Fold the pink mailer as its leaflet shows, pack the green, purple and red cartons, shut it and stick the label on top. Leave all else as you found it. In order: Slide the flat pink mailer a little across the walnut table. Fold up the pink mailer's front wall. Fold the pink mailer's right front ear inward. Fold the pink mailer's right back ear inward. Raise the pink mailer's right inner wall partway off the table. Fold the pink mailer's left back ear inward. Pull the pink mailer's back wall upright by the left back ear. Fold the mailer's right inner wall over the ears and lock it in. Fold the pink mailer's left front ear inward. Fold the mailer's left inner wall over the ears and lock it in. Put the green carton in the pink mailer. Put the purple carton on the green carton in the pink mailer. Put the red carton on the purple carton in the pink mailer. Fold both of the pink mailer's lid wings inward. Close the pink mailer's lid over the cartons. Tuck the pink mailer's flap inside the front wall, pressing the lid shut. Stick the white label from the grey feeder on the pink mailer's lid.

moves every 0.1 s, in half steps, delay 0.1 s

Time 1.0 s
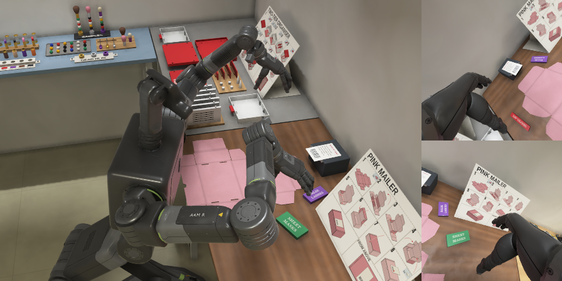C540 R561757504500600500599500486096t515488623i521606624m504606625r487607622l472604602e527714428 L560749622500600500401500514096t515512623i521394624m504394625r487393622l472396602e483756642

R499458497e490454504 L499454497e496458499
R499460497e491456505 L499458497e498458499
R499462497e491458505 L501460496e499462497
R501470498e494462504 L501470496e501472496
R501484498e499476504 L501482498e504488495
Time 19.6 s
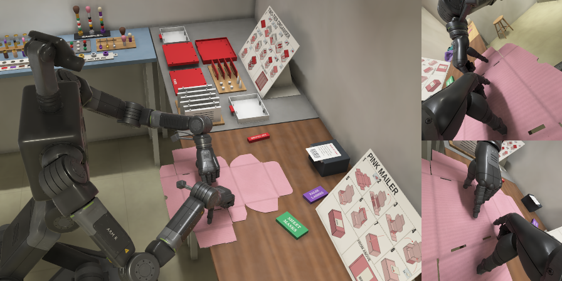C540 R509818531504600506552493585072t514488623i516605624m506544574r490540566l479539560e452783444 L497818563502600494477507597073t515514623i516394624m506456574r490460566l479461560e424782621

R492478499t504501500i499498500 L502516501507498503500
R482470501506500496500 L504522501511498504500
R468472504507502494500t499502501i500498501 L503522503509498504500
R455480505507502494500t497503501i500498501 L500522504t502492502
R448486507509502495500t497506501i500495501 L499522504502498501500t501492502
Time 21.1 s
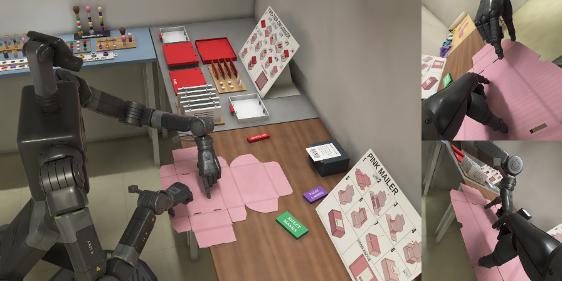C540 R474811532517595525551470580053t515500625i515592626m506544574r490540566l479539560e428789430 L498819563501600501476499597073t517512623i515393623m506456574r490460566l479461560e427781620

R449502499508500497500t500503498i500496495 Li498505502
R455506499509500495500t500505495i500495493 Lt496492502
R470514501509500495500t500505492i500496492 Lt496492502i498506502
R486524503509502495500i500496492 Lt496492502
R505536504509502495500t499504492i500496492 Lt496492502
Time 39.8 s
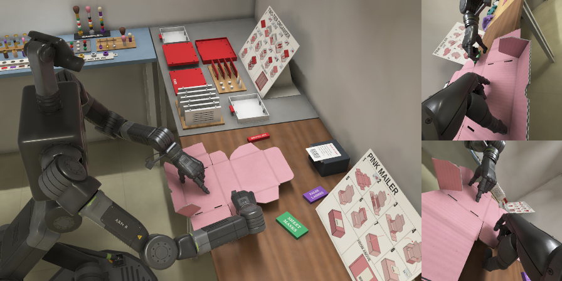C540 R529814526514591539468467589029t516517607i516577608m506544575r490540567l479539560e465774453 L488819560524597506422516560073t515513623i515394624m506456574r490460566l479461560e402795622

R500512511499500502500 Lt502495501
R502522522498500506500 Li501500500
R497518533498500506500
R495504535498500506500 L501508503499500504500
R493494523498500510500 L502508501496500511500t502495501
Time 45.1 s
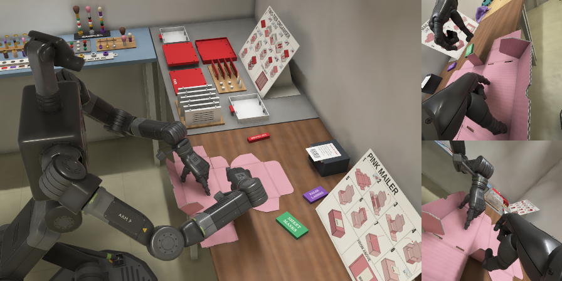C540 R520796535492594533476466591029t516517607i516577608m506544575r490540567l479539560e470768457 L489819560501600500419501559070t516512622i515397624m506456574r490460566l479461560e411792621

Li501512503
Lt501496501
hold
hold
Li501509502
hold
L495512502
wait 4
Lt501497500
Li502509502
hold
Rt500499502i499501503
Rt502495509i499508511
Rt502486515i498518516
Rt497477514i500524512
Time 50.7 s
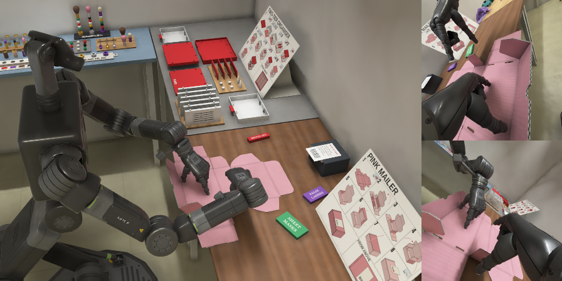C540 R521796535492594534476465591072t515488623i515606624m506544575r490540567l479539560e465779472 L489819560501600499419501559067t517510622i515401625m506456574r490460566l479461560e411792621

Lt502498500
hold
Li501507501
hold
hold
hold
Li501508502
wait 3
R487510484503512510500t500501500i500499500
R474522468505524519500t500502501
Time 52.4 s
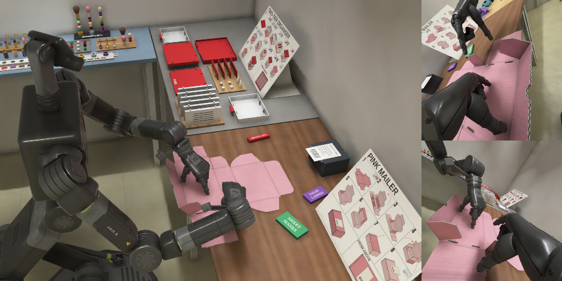C540 R513802525483590541506460591069t516490624i515604624m506544575r490540567l479539560e453790464 L489819560501600499419501559067t517510622i515401626m506456574r490460566l479461560e411791621

R471518454506530524500t500501501i500498501
R472518452506530524500 Li501507501
R472518452506528522500t500502500i500498500
R473518455506528522500t500506502i500497501m500500499r500500499 Li501506501
R471518454506528524500t500502500i500499500
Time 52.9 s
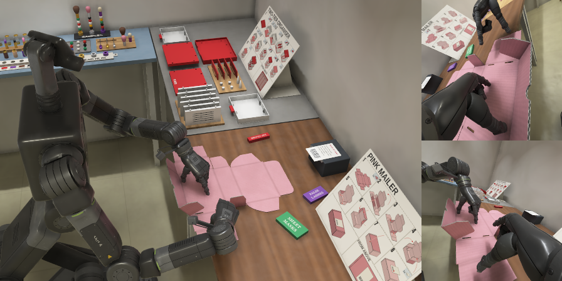C540 R506806512477583551539460583066t515491624i515601625m506544575r490540567l479539560e438797456 L489819560501600499419501559067t516510622i515401625m506456574r490460566l479461560e411791621

R472518452506530524500t500502501i500496501 Li501507502
R472518452506530524500t500506502i500491502m500500498r500500498l500501498
R471518454506528524500t499501500i499502499m500500501r500500501l499500500 Li501508502
R471518454506528524500t500505501i500499500m500500499r500500499l500500499
R473518455506528524500t500496499i500509498m500500501r500500501l500500501
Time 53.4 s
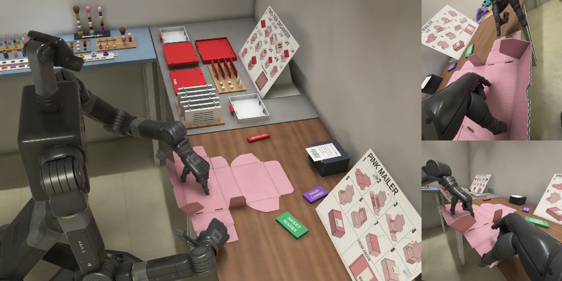C540 R498811500475575562567467567055t515498626i515591628m506544573r490540565l479539559e422801450 L489819560501600500419501559067t516510622i515401625m506456574r490460566l479461560e411791621

R471518454506528524500t500499500i500506499
R471516454506530522500t500509501i500495500m500500499r500500499l500500499e442508498
R471518454506530522500t500500499i500501499m500500501r500500501l500500501 Li501507501
R471518454506530524500t500499499i500501499
R472518456506528524500t500496498i500504498m500500501r500500501
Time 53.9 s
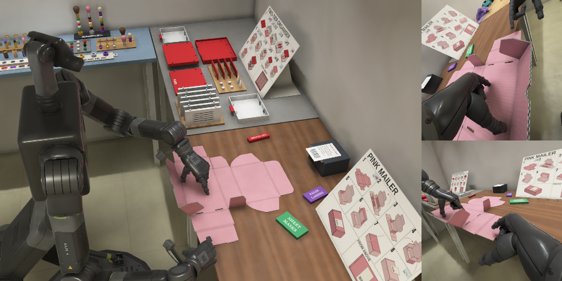C540 R491815488479566572588480544050t515502626i515591627m506544573r490540565l478539559e406803448 L489819560501600500419501559067t516510622i515401625m506456574r490460566l479461560e411792621

R479522468506528524500t500503500i500495500m500500499r500500499l501500499 Li502507502
R486524486506528524500t500514501i500486501m500500497r500500497l501500497 Li502508502
R498528510506528524500t500499500i499500500m500500501r500501500l501500500
R507530526506528522500t500504500i500496500m500500499r500501500l500500499
R507518525504518512500t500494499i500508499m500500502r500500502l500500502
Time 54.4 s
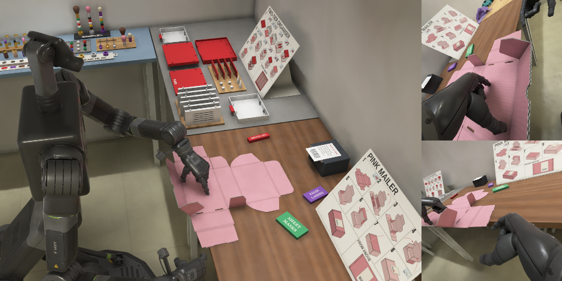C540 R486821482485558580598499519044t515506626i515586627m506543573r490540565l479539558e395804450 L489818560501600500419501559067t516510622i515400625m506456574r490460566l479461560e411792621

R504506512l500500501
hold
hold
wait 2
R502502501499500502500 Li501508502
hold
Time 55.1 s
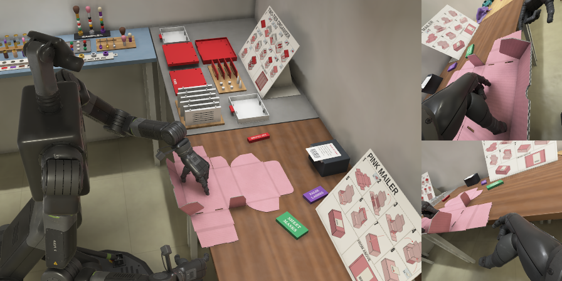C540 R487824485489556582599504511053t515500625i515594626m506543574r490540566l479539560e393804454 L489818560501600500419501559067t516510622i516401625m506456574r490460566l479461560e411792621

hold
hold
hold
hold
R501500503 Li501507501
hold
hold
hold
hold
Li501508502
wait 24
Li500508502
hold
hold
Li501507501
R499500513
R497504533e488498497 Li501506501
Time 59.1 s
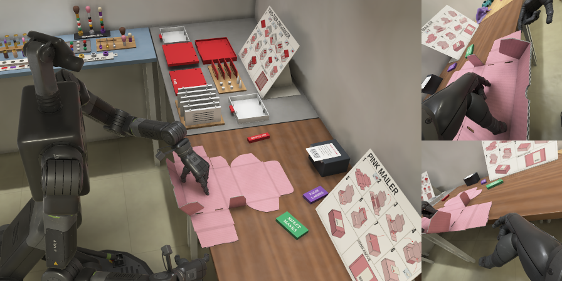C540 R488824485488556582599505511053t515500625i515594626m506543574r490540566l479539560e393804454 L489818560501600500419501559066t516510622i515401626m506456574r490460566l479461560e411792621

R497502540500506494500e471492492 Li501506501
R497494529499518482500e452488491
R499484519500526474500e439486497
R498482516499528471500e438486499 Li501507502
R501482518496528473500e446484500 Le500498506
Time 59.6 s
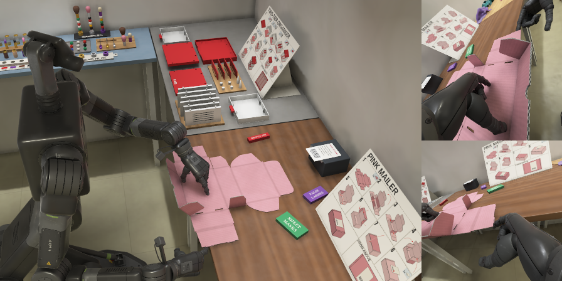C540 R487823492503557582600494500053t515500625i515594626m506543574r490540566l479539560e384802453 L489818560501600500419501559066t516510622i515401625m506456574r490460566l479461560e411792621

R503482519496528473500e452484502 Li501508502
R507484520497526471500e462486504
R513486522494526472500e474492507
R516488524494528472500e483498515
R519488527493528474500e488504530
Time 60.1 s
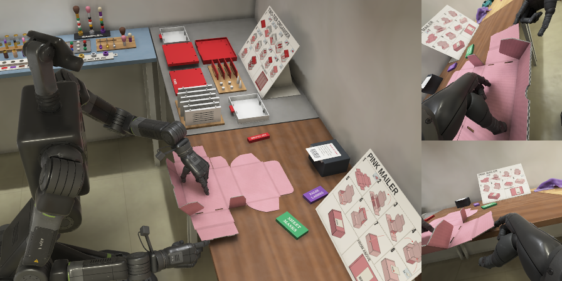C540 R490819496537555575592469477053t515500625i515594626m506543574r490540566l479539560e373799453 L489818560501600500419501559066t516510622i515401626m506456574r490460566l479461560e411791622

R523492529493526474500e493512549 Li502506501
R529488531492526473500e504516560
R535488531490520477500
R542480534489512480500
R539474533491496490500 Li501507502
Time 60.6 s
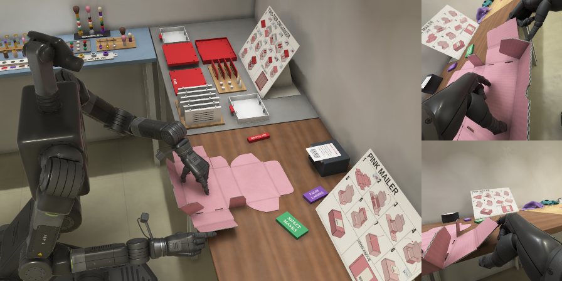C540 R497816503565547560575446461054t515500625i515594626m506543574r490540566l479539560e373802464 L489818560501600500419501559066t517510622i516401625m506456574r490460566l479461560e411791622

R523464529495480502500
R506460524490472504500i501499500 Li501508502
R498458527479472498500i501499499
R495462533471476491500 Li501507501
R496468537468480487500 Li500506501
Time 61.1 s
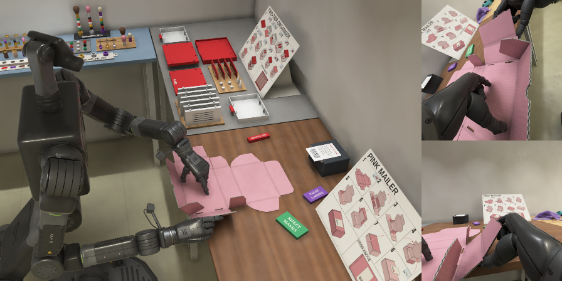C540 R501807510558551564577440478053t515500625i515593625m506543574r490540566l479539560e380805468 L489818560501600499419501559066t517510622i516402626m506456574r490460566l479461560e411791622

R496474537469482485500e526502474
R497476540471480486500e535500456
R498480542472476489500e546500445
R500484543474474490500i501501501e558498441
R499486545473472493500e563498452
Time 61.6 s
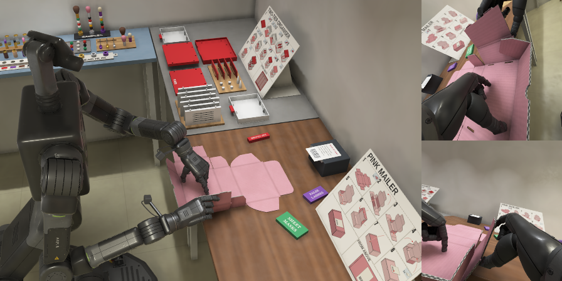C540 R499800520553561559570430510053t515500625i515593624m506543574r490540566l479539560e388805460 L489818560501600499419501559066t517510622i515401626m506456574r490460566l479461560e411791622

R499488545473472498500i500501501
R498492536478480500500
R499498519488490502500
R502500494
R510502470
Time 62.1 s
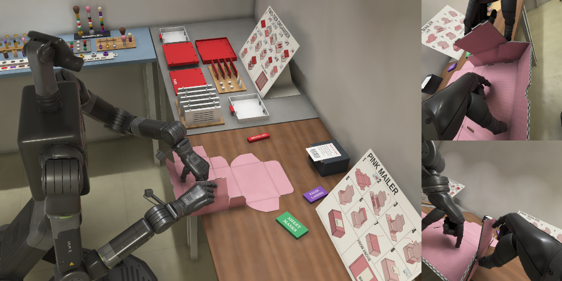C540 R498799529544571555564432536054t515500625i515594626m506543574r490540566l479539560e400805454 L489818560501600499419502559066t517510622i515402626m506456574r490460566l479461560e411791622

R515504446i500499500
R516504429 Li501507501
R514498417
R512492410
R507490429 Li501507502
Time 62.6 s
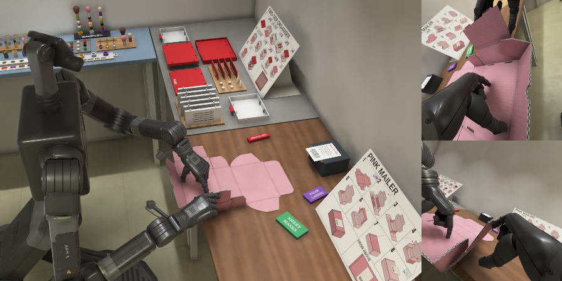C540 R501799514543571555564432537053t515500625i515594626m506543574r490540566l479539560e403798436 L489818560501600499419502559066t517510622i515402625m506456574r490460566l479461560e411791622

R503494467
hold
hold
Li501506501
hold
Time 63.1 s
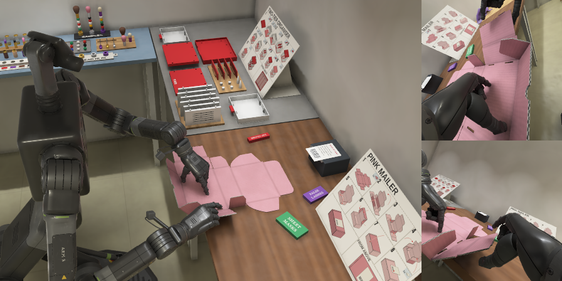C540 R502798505543571555564432537053t515500625i515594626m506543574r490540566l479539560e404790425 L489818560501600499419502559066t517510622i515402626m506456574r490460566l479461560e411791622

Li501505501
hold
hold
hold
R502500501
hold
hold
hold
hold
Li501505501
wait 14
Li500505501
hold
hold
Li501506501
hold
hold
hold
hold
Li501507502
R499498502t500498500i500502500 Lt502495503i501511503
R473494508490494503500 L496504505t502496501i501509502
R435490517480486507500t500498500 L497492507501502503500t501494502i500511502
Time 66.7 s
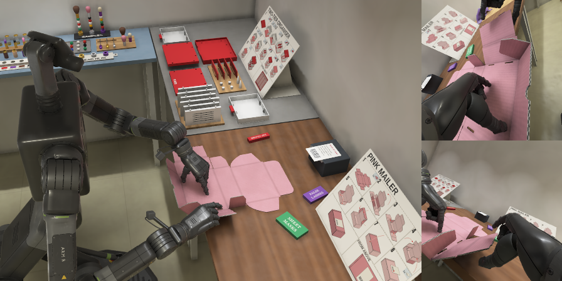C540 R502798505543571555564433537055t515499625i515595626m506543574r490540566l479539560e403790425 L489818560501600499419501559064t517509623i515403626m506456574r490460566l479461560e411791622

R441486539474480511500t500497500i500502500 L502484516501508498500t501497500i500506501
R476486564471480512500e557526536 L509478525499512493500t498499501i500504501
R518484585471480514500t500497500i500503500e610536564 L517478533496516490500t497502501i499492499
R542484599471480514500 L520482536496518490500t497500500i499492498
R551486603471480512500t500497500i500503500 L519486538496518490500t498499500
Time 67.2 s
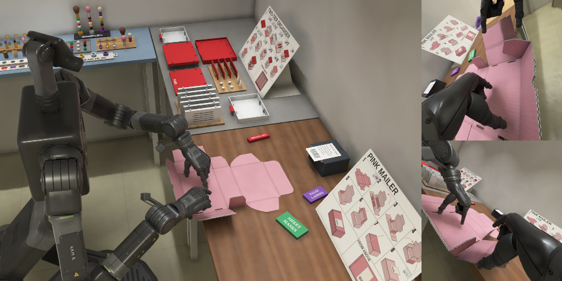C540 R494795519527587542561451562061t515495625i515598625m506543574r490540566l479539560e412794431 L491814565506600498425506566059t516506625i515408627m506456574r490460566l479461560e411788626

R550490602471480512500t500498500 L517486537496518490500t499500500i500493498
R532504591471480512500t500497499i500503499 L517486539496520490500t500497500i500496498
R512522578470480511500 L517490539496520490500t500496500
R485548563471482512500t500497499i500503499 L516494536496518490500
R465568549474482511500t500499500i500503499 L516496536496518490500t500496500i500498499
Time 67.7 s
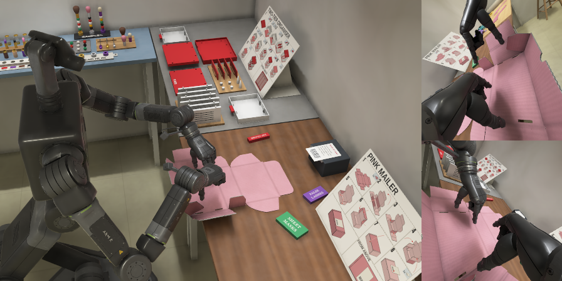C540 R502798542511597520552477582065t515492624i515599626m506543574r490540566l479539560e445792453 L497811575515599492439515578056t515502625i515406627m506456574r490460566l479461560e410784633

R452582539474480511500t500496499i500506498 L516496536496518490500t500496500i500503498
R450584534474482511500 L517494537496518488500t500496500i500498499
R464568524482488508500 L517494537496518488500t500496498i500491498
R483544510492494503500t500499500 L517496537496518490500t500496496
R496524500 L517496537497518490500t500495493
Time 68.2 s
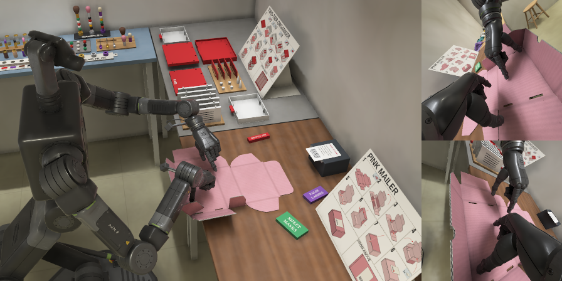C540 R492818550500600500541500591071t515488623i515603625m506543574r490540566l479539560e448793463 L501810584523596485454524586052t515496624i515401626m506456574r490460566l479461560e410781637

R499514497501500498500 L517496537497520490500t500496493
R497514497501500492500i501503499 L518496535496520488500t500497494
R495512496503500482500t500502501 L519496538496518488500t500496496i500501500
R494512493505500476500i501504499 L519498538497518490500t500491499i500511502m500500498r500499498l500500498
R494512493506500474500i501505498 L520498536497518490500t500498496i500501500m501500500r500499500l500500499
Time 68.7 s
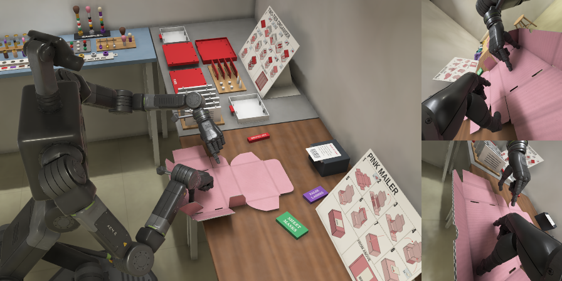C540 R492819551509600502540495591073t515486622i515603625m506543574r490540566l479539560e445795462 L506810594529593478472530591045t515489615i515402626m506456574r490460566l479461560e413779637

R494512493507500477500t501504501 L518504531497516490500t501496492i500502499m500500501
R496512494506500481500i501505498 L515512521499512493500t501499492i500500497m500500501r500500501l500500501
R500512496504500489500t501504501 L509516510499508497500i500501498
L504520501i500501498
Ri501502500 L503516497500500500500i500505491
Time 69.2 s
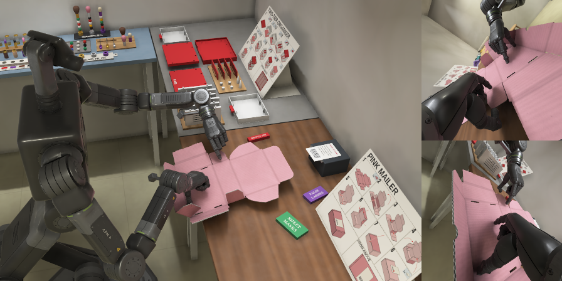C540 R491819550524597506539485591074t515487622i515607623m506543574r490540566l479539560e439797458 L510812600531591472485533593036t516484607i515410626m506456574r490460566l479461560e418777634

Rt501504502 Li500511483
Ri501501500 Li501511483
Lt500496500i500504501m500500499r500500499l500500499
Rt501505502i501500500 Lt499500500i500495505m500501500r500501500l501500500
Lt500499500i500500499m500501500r500501500
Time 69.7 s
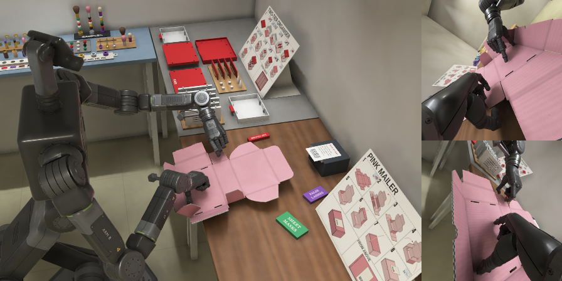C540 R491818550525597506539485591073t515487623i515607623m506543574r490540566l479539560e439797458 L510814600532591473485533593029t516482607i515421615m506456574r490460566l478461559e419777634

Rt502505502 Lt500495499i501508492m500500498r500500499l500500499
L504500500t501490498i502514491m500500497r500500497l500500497
Ri501500500 Lt500502500i499497499m500500499r500500499l500500499
Ri501499500 L503500499t500505501i500498499m500500502r500500501l500500501
Ri501498501 Lt499508501i499494500
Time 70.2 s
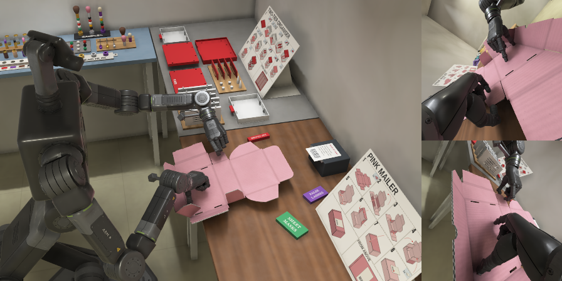C540 R491818550525597506539485591073t515487623i515607623m506543574r490540566l479539560e439797458 L510814600532591473484533593022t516478606i516426609m506457572r490460564l479461558e419777633

Rt502506502i501497501 Lt500503500
Ri501495502
Ri501494502
Ri501493502
Ri501493502
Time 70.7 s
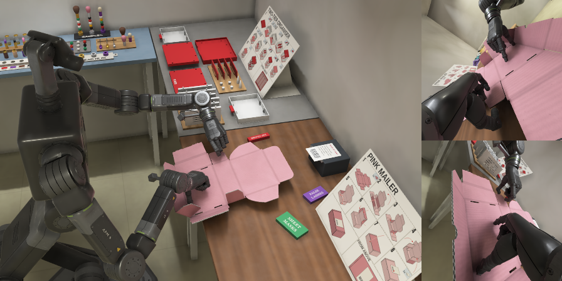C540 R491818550525597506539485591073t515487623i516605624m506543574r490540566l479539560e439797458 L510814600532591473484533593028t516483607i516423608m506457574r490460566l478461559e419777633

Ri501492502
Rt502507502i501491502
Rt501508502
Ri500490502
Ri500490503
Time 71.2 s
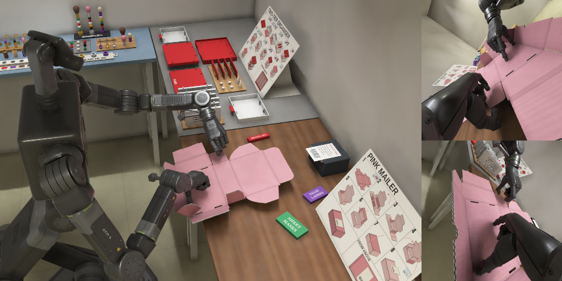C540 R491818551525597506539485591072t515486622i516602624m506543574r490540566l479539560e439797458 L510814600532591473484533593028t516483607i516423608m506457574r490460566l478461559e419777633

Ri500489503
Rt502509503
Rt502510503
hold
Rt502511503
hold
R501514496t502510503
Rt502509502i500492501
